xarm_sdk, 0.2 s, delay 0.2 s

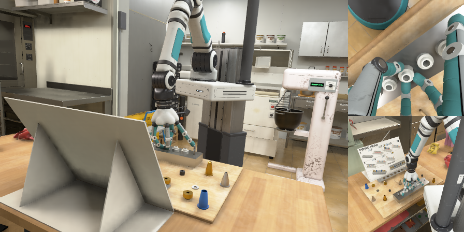R 396 259 62, -10 2 -99, 82 57 -7, 23, tips 0 -19 146, 100 -33 140, 12 16 146, -12 16 146, -99 -32 141. Base. Camera 830 1071 361, -48 -85 -19, -87 48 6
arm.set_servo_cartesian([396.0, 258.6, 62.5, -175.8, -3.9, 124.2])
arm.set_gripper_position(125)
arm.move_thumb(0.0, -19.0, 145.9)
arm.move_index(99.6, -32.5, 140.2)
arm.move_middle(11.8, 16.1, 146.1)
arm.move_ring(-11.8, 15.9, 146.1)
arm.move_little(-98.8, -32.1, 140.8)
base.move(0.0, 0.0, 0.0)

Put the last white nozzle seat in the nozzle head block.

arm.set_servo_cartesian([395.9, 259.4, 62.9, -175.8, -3.9, 124.2])
arm.set_gripper_position(122)
arm.move_thumb(0.0, -20.0, 145.9)
arm.move_index(100.2, -32.8, 139.8)
arm.move_little(-100.3, -32.4, 140.3)
base.move(-0.1, 0.0, 0.0)
